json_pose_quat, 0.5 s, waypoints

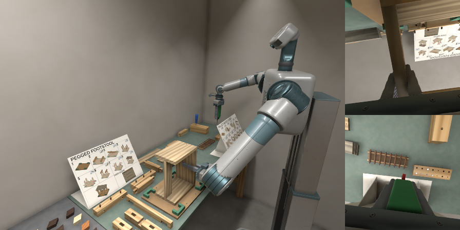R 388 -652 258, 0 1 -100, -36 -93 -1, 42. L 534 27 150, 94 -35 1, 35 94 0, 18. Base. Camera 305 1106 823, 27 -91 -31, -96 -28 1
{"right": {"position": [0.388, -0.652, 0.258], "rotation": [0.006, -0.983, 0.186, 0.000], "gripper": 0.042}, "left": {"position": [0.534, 0.027, 0.150], "rotation": [0.698, 0.125, 0.694, -0.126], "gripper": 0.018}, "base": [0.000, 0.000, 0.000]}

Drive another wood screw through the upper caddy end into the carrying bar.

{"right": {"position": [0.361, -0.784, 0.212], "rotation": [0.003, -0.982, 0.186, -0.001], "gripper": 0.032}, "left": {"position": [0.534, 0.026, 0.150], "rotation": [0.695, 0.127, 0.696, -0.128], "gripper": 0.000}}
